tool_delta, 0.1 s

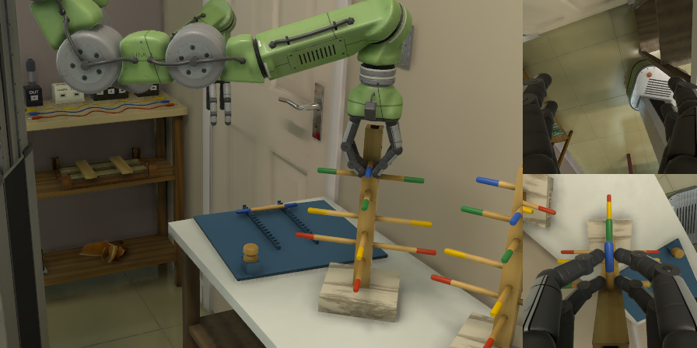R 201 424 1191, 0 100 1, -97 0 22, 10, tips 18 -13 146, 18 13 147, -18 13 147, -18 -13 146. L -101 524 1869, 0 100 0, 14 0 -99, 126, tips 18 74 147, 18 -74 147, -18 -74 147, -18 74 147. Base. Camera 712, 1 35 94, 100 -3 0

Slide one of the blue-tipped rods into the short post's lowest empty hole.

R500500500500500500502t500499500i500501500m500501500r500500500 L500500500 B500500500
